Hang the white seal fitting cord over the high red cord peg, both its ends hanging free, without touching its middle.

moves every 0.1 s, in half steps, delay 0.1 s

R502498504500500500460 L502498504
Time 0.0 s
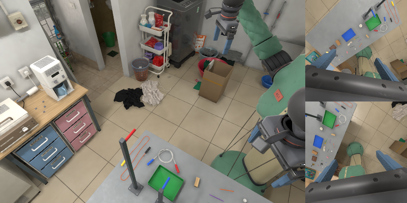C548 R572614439500600500489500599110e612583556 L565616301500600500489500599110e681575251

R497512500500500500460
R490536493500498500460 L502496504
R479564485499496502460e465520488
R466586479499494502460e455524484
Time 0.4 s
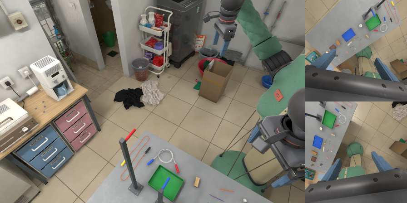C548 R569621437500600500488500599066e609585555 L565616301500600500489500599110e681575251

R461598475499492502473e449528479
R461602473499490502500e444532476
R459602471499490502500e443534473
R459600474499490502500e445536471
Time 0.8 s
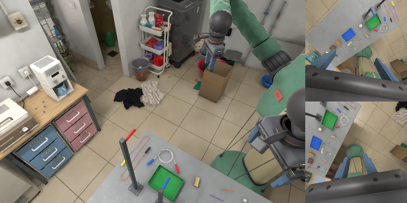C548 R561639432499600500483500598039e602589553 L565616301500600500489500599110e681575251

R458602473499490502500e443538470
R458598473498488503500e442538467
R455598471498488503500e442540464
R455598471498488503500e441544462
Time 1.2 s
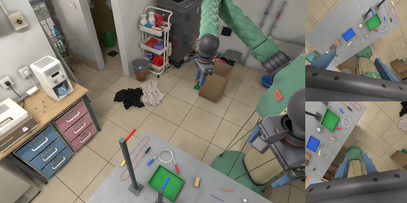C548 R552660426498600499475500597039e591595547 L565616301500600500489500599110e681575251

R453598470498488503500e441546459
R453596472498488503500e443546460
R452596471498486503500e444548458
R453596470498486503500e444550454
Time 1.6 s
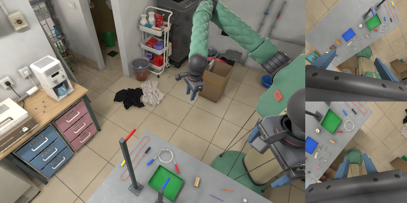C548 R542681419497600498466501594039e581603541 L565616301500600500489500599110e681575252

R453594470498486503500e447552453
R451596468498486503500e447556451 L505496503
R448596469498486503500e448558449
R448596469499488502500e449560447
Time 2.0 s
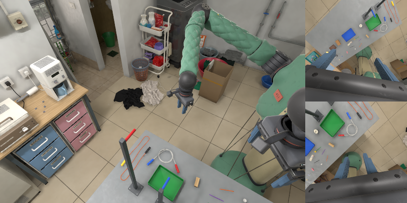C548 R531701412496600497457501590039e571613532 L565616301500600500489500599110e682575251

R448592469499488504500e452560447
R448592469499486504500e454562446
R450592470498486503500e457566443
R448594469498488503500e460568443
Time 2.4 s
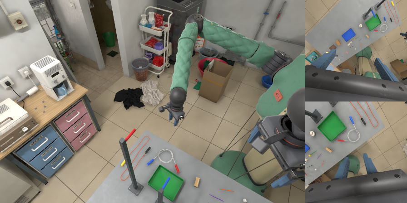C548 R520721405495600496448501586039e562624523 L565616301500600500489500599110e682575251

R447594468498488503500e462568442
R447590471498488503500
R447592471498490503500
R448592469498490503500
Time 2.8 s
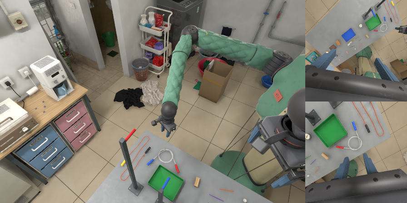C548 R509741398494600495441501581039e555636513 L565616301500600500489500599110e682575251

R447592471500490503500e472574432
R447592471500490503500e476574432
R450592470498492503500e479578432
R452596471498492503500
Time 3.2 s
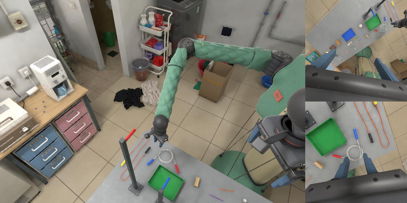C548 R498761392494600494435500576039e549650501 L565616301500600500489500599110e682575251

R457590477499494502500
R465580480499496502500
R474560489
R484546491
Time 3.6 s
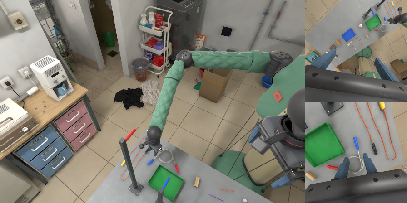C548 R489780387494600493432501574039e547664491 L565616301500600500489500599110e682575252

R490528498
hold
hold
hold
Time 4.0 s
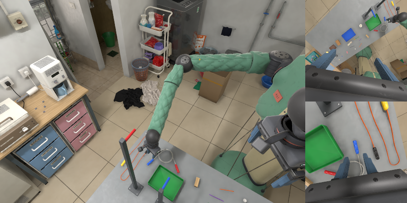C548 R487785386493600493432500574039e547670488 L565616301500600500489500599110e682575252

hold
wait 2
R505494503
hold
R502494504
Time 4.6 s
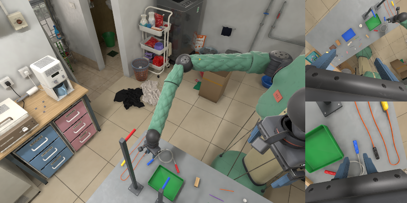C548 R488785386493600493433500574039e547670488 L565616301500600500489500599110e682575252

hold
hold
R498528499500498500500
R496560495
R495582494e503566453
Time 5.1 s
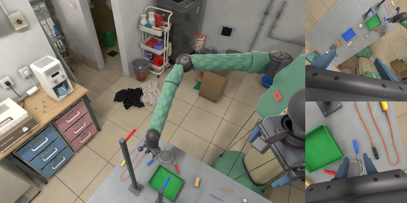C548 R487786386493600493432500573039e547671487 L565616301500600500489500599110e682575252

R493582495
R495572497500498503500
R498560499
R498538499499500502500
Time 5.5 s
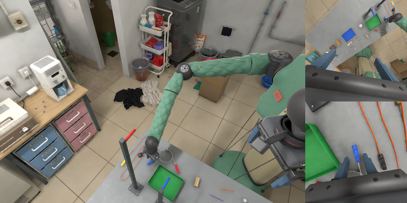C548 R486804384493600494432500573039e547682481 L565616301500600500489500599110e682575252

R500522500
R502510501
hold
hold
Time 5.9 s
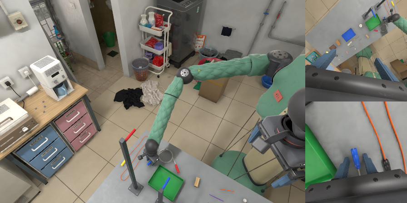C548 R485810384493600493432500573039e548687479 L565616301500600500489500599110e682575252

hold
R500496503500500500461
hold
R503496502
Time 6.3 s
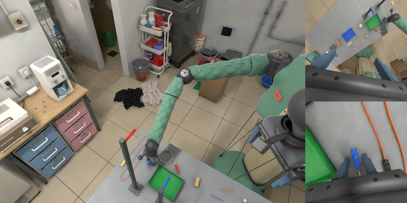C548 R485810384493600493432500573016e548687479 L565616301500600500489500599110e682575252

hold
hold
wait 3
R502470501
R503438502
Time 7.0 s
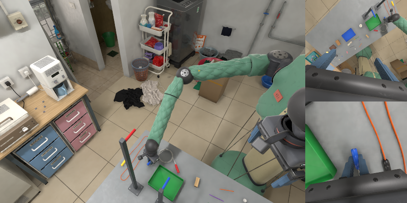C548 R485810384493600493432500573014e548687479 L565616301500600500489500599110e682575252

R504406501499502502500
R511392498497504500500e494444515
R512384496493506500500e497440525
R514382498490510500500e498446528
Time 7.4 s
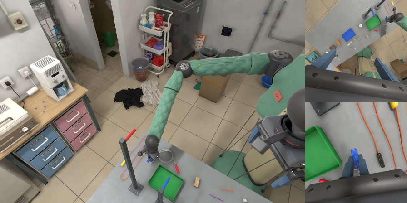C548 R486794383492599492433500574014e547676484 L565616301500600500489500599110e682575251

R516384499488514499500e502450536
R517384497487514501500e503450531
R518382495484516501500e506446536
R521384495484516501500
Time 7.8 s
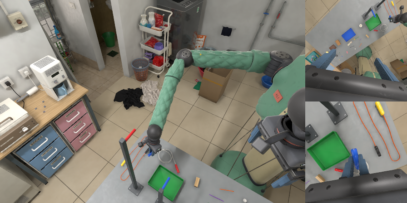C548 R489770383490598485439506579014e547661493 L565616301500600500489500599110e682575252

R522384496483518500500
R522382493483520500500
R522382496482520502500e512456532
R523384494482520502500e513458531
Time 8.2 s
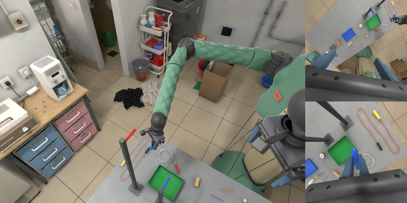C548 R493747381486596475450515585014e550649503 L565616301500600500489500599110e682575252

R525384496480522501500e514460532
R525382496480522501500e517456531
R527384497479522502500
R528384495479522502500
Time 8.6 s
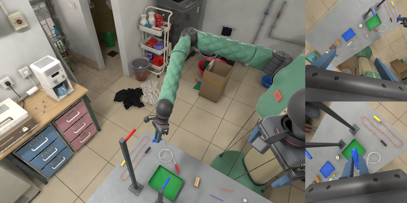C548 R497723379480592465463526589014e554637512 L565616301500600500489500599110e682575251

R528384495479524502500
R528384495479524502500e520456521
R531380495477524501500e521454522
R531382497477524501500e522456520
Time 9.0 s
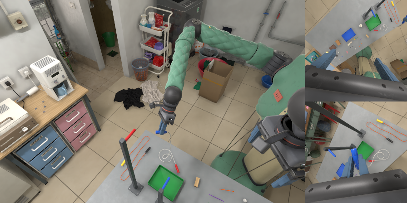C548 R503700378472585456478539590014e560627520 L565616301500600500489500599110e682575251

R529386496479524502500
R529382496479524502500
R529384496479524502500
R531382497477524501500e522458510
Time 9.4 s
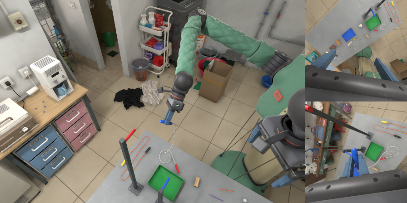C548 R508676377462578450492552585014e565617525 L565616301500600500489500599110e682575251

R529386496479522502500e522456503
R529384496481522503500e522458500
R529384496481522503500e520462499
R529382496482520502500e519460497
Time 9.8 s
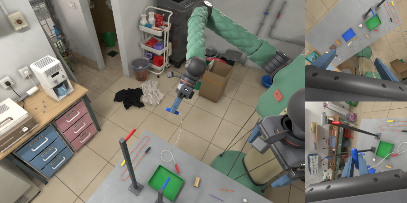C548 R514653375452569446505564577014e572607528 L565616301500600500489500599110e682575251

R529382496482520502500e521458495
R527386497482518502500e520460489
R527380497483518503500e521458488
R524382500484518501500e520460485
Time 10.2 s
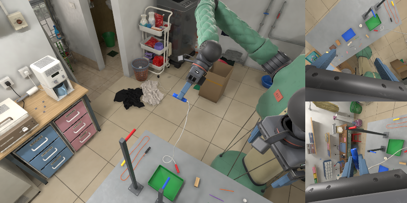C548 R519629374444561444514573566014e578597528 L565616301500600500489500599110e682575251

R523382499486516502500e520460482
R520382499489514502500e518460481
R518380498491510503500e518462478
R516382499492508501500e516464477
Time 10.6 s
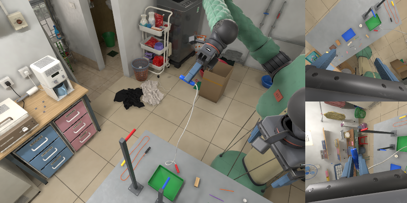C548 R524605373436555446520580557014e583587526 L565616301500600500489500599110e682575252

R510384502e516468474
R506382502e511470471
R492396497e502478462
R478408490e493484454
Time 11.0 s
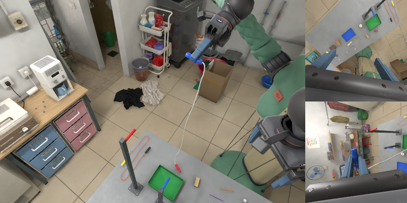C548 R525582372434553446522581554014e588579523 L565616301500600500489500599110e681575252

R461426483e484490445
R450432477e479492439
R445442474
R444446476
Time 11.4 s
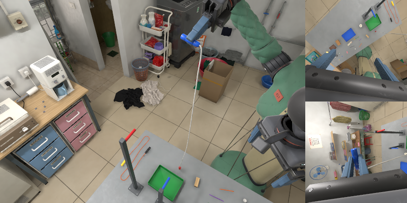C548 R518566368435553446522581554014e588575514 L565616301500600500489500599110e681575252

R447456475
R446462477
R446470477
R447476475
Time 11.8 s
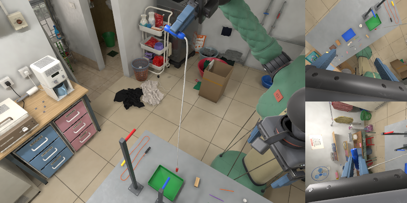C548 R506557362435553446522581554014e584575502 L565616301500600500489500599110e682575252

R445482474
R445486474
R447490475e479514429
R444492476e480516427
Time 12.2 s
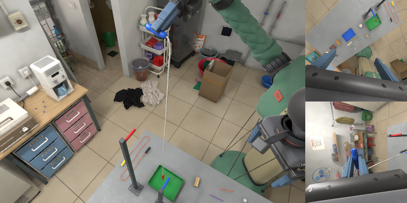C548 R494554357435553446522581554014e580576491 L565616301500600500489500599110e682575252

R447492475
R448494476
R447494475
R446496477
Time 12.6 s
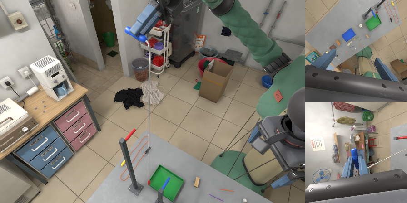C548 R482553350435553446522581554014e577578479 L565616301500600500489500599110e682575252

R458498480
R469496488
R487496498
hold
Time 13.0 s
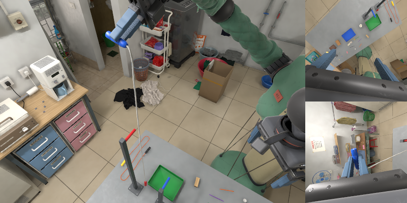C548 R472553346434553446522581554014e575581468 L565616301500600500489500599110e682575252

hold
hold
hold
R502498501
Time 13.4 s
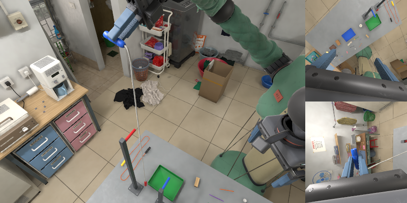C548 R471553346434553446522582553014e575581467 L565616302500600500489500599110e682575252

hold
hold
hold
hold
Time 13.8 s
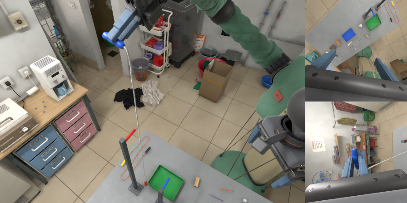C548 R471553345434553446522582554014e575581467 L565616301500600500489500599110e682575252

hold
hold
hold
hold
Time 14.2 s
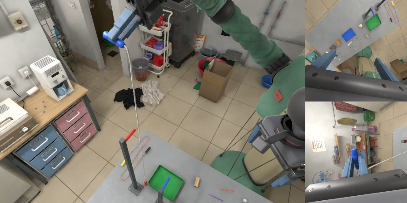C548 R471553346434553446522582553014e575581467 L565616301500600500489500599110e682575252

hold
hold
hold
hold
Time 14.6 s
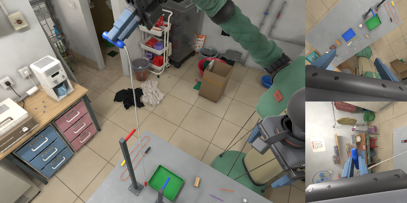C548 R471553345434553446522582554014e575581467 L565616301500600500489500599110e682575252

hold
hold
hold
R488502514
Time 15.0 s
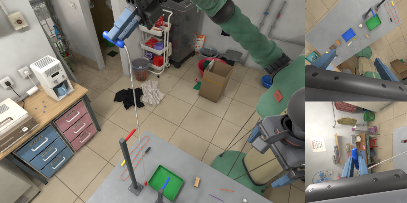C548 R471553346434553446522582554014e575581467 L565616301500600500489500599110e682575252

R473506525
R453514540
R439522550
R426534558497502498500
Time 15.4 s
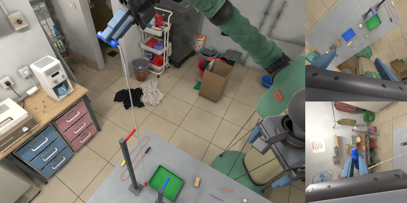C548 R465554349434553446522582554014e573583468 L565616301500600500489500599110e682575252

R422544560493504495500
R422552560493506493500
R427558559493506493500
R430568558491506492500
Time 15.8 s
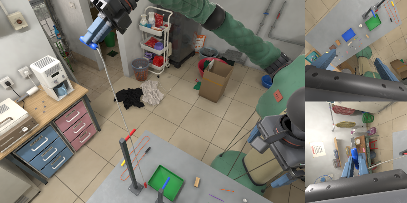C548 R449564361435553446526582550014e567591470 L565616302500600500489500599110e682575252

R434572556490508490500
R437580551488508489500
R442584548488506489500
R448590547486506488500
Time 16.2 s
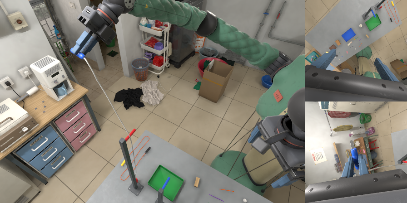C548 R434579371436554445534584543014e561601474 L565616301500600500489500599110e682575252

R450594543486508488500
R458598536485508487500
R463600533486506485500e474566489
R468604532484506484500e474568492
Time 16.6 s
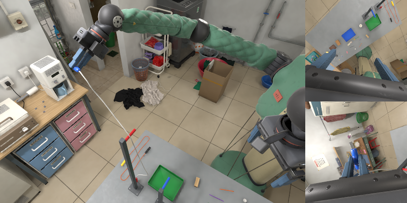C548 R423599379438554443543584533014e556613479 L565616301500600500489500599110e682575252

R475600526484504484500
R476610527483504483500
R480610522481504482500
R483610517482504480500
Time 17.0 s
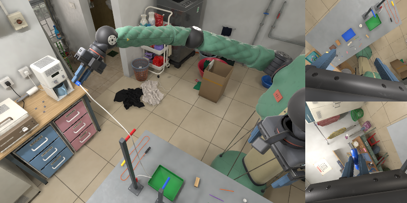C548 R416621385442555439554581522014e552626485 L565616301500600500489500599110e682575251

R487612515480502479500
R493610510480500479500
R499614509482500477500
R502610504482500477500
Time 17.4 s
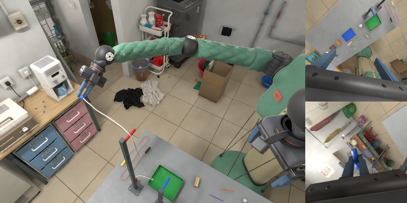C548 R412645387449554433566574510014e549642488 L565616301500600500489500599110e682575251

R505612503483500476500
R510614500481498475500
R512610496481498475500
R516612494483498476500
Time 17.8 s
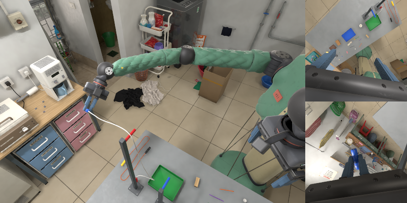C548 R413669387459553426578563502014e547657489 L565616301500600500489500599110e682575251

R520612492483498476500
R524610490484496474500e499570448
R528606488484496474500e500568444
R533606484484496474500e503570443
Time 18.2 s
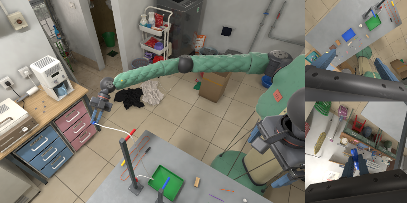C548 R415693385470550419588548496014e547673487 L565616301500600500489500599110e682575251

R537608482484496474500
R537606482486496475500
R542606478486496475500
R544600475489498478500
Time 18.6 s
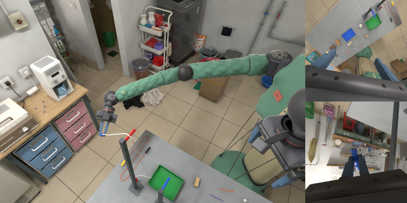C548 R422716381481545413595530495014e548687484 L565616301500600500489500599110e682575251

R547600474490498479500
R550596474489498480500
R555598470491498482500
R556594468492498487500
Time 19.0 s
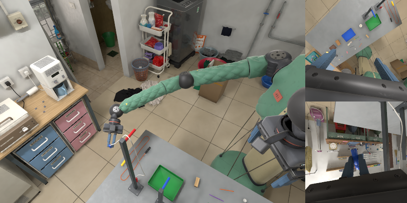C548 R432740374490539409599513494014e552705480 L565616301500600500489500599110e682575251

R558594465494498491500
R558590465
R560586463
R557576467
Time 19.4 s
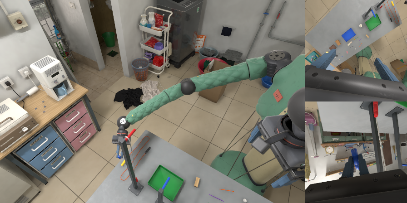C548 R442758367493537407600507495014e556715480 L565616301500600500489500599110e682575251

R556566468
R547552474
R539542479
R529530483
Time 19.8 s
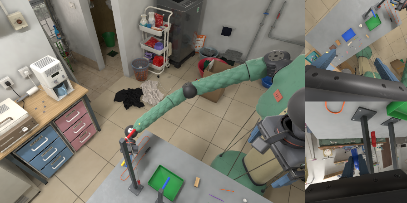C548 R452773360493537407600507495014e560724480 L565616301500600500489500599110e682575251

R522520489
R513506495
hold
hold
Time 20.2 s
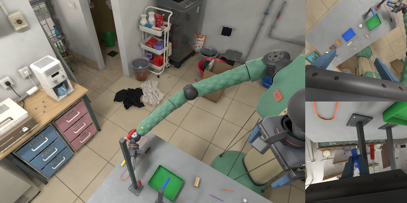C548 R457778357493537407600507495014e562728480 L565616301500600500489500599110e682575252

R502496504
hold
hold
hold
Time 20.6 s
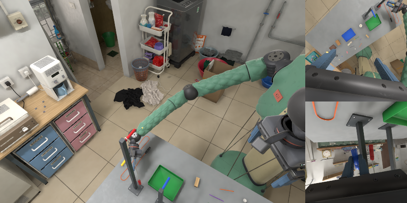C548 R457778357493537407600507495014e562728480 L565616301500600500489500599110e682575252

hold
hold
hold
hold
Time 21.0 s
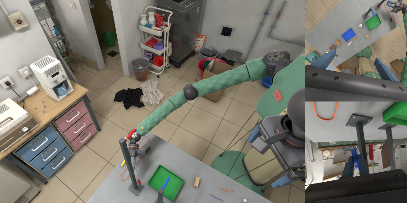C548 R457778357493537407600507495014e562728480 L565616301500600500489500599110e682575252

hold
hold
hold
hold
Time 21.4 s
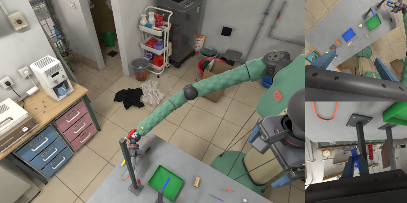C548 R457778357493537407600507495014e562728480 L565616301500600500489500599110e682575252

hold
hold
R503496502500500500524
hold
